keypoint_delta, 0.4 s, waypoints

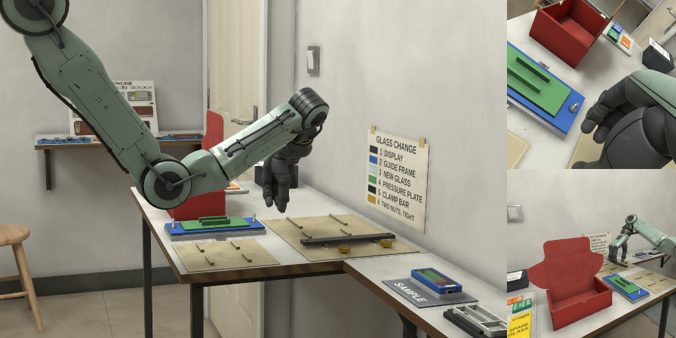R 60 361 1547, -1 100 0, -29 0 96, 35, tips 20 30 149, 31 84 150, 8 83 150, -13 49 79. Camera 1288, 0 18 98, 100 -1 0

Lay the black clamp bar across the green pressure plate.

R651523454500499504503500496t500500500i500499501m500499500r500500500
